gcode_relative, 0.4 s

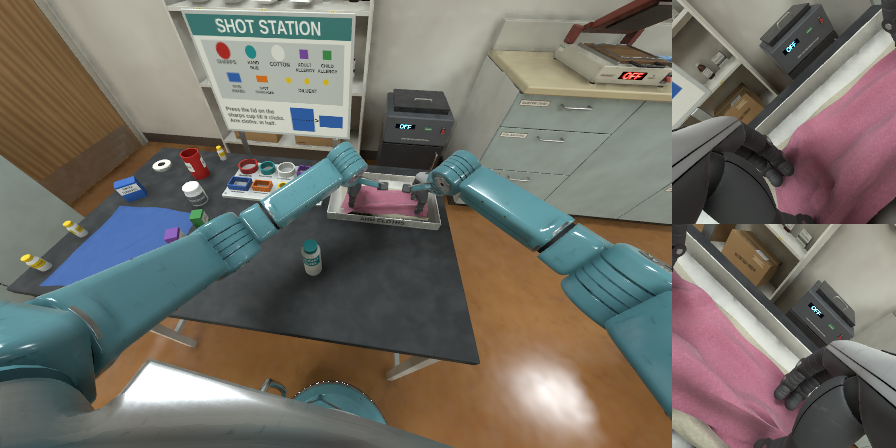R 668 -114 26, 0 0 -100, 100 8 0, 41, tips 15 19 124, 21 75 125, 4 75 126. L 652 76 25, 0 0 -100, -100 -9 0, 42, tips 15 -18 124, 21 -75 126, 4 -75 126. Base. Camera 162 17 506, 61 14 -78, 22 -98 0

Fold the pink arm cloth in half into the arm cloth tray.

T1 G91 G1 X-0.1 Y0.0 Z-2.2 A0.0 B0.0 C0.0 S41.6
T2 G91 G1 X0.2 Y0.1 Z-2.2 A0.0 B0.0 C0.0 S42.4
T2 M100 (middle) 0.5 -1.2 0.0
